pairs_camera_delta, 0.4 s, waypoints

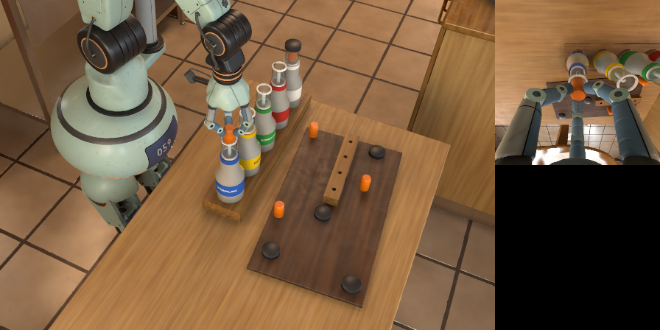R -42 -83 1216, -1 65 76, 83 -42 37, 19, tips 0 -16 146, 16 9 146, -16 9 146. Base. Camera 1145, 1 -65 -76

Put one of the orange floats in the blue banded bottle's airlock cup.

position x=+0 y=+12 z=+14 rotation rx=+0.0 ry=+0.0 rz=+0.0 grip=-15 thumb thumb_x=+0 thumb_y=+7 thumb_z=-3 index index_x=-11 index_y=-6 index_z=-5 middle middle_x=+11 middle_y=-6 middle_z=-5 | base forward=+0 left=+0 turn_left=+0.0
